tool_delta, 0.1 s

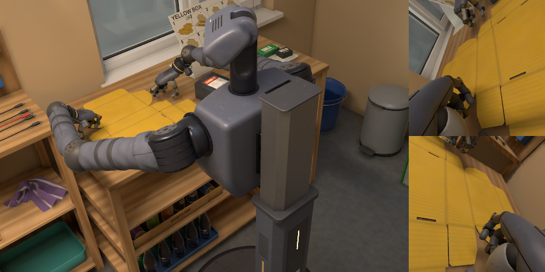R -235 1037 1604, -11 99 -2, -98 -11 -16, 30, tips 16 15 113, 16 76 108, 6 44 74, -10 40 66, -21 39 60. L -505 1035 1378, -5 99 16, -51 11 -85, 28, tips 16 -16 112, 16 -74 107, 6 -44 73, -10 -40 66, -21 -39 59. Base. Camera 1064, -4 62 79, 100 6 0

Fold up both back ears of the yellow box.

R500500500500500500499t500499496i500501500m500500500r500500500l500500500 L500500500500500500495t500495496i500504499m500500499r500500500l500500499 B500500500
